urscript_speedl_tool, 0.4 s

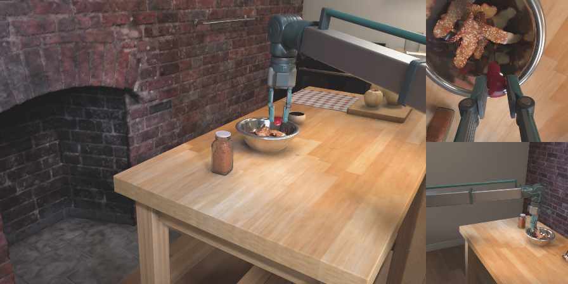R 184 321 1016, 0 100 0, 99 0 -13, 23. Base. Camera 1340, 1 37 93, 100 -2 0

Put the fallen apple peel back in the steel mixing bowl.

speedl(in_tool([0.023, -0.032, 0.016, 0.00, 0.00, 0.00]), a=5)
rq_move(201)
set_base([0.000, 0.000, 0.000])
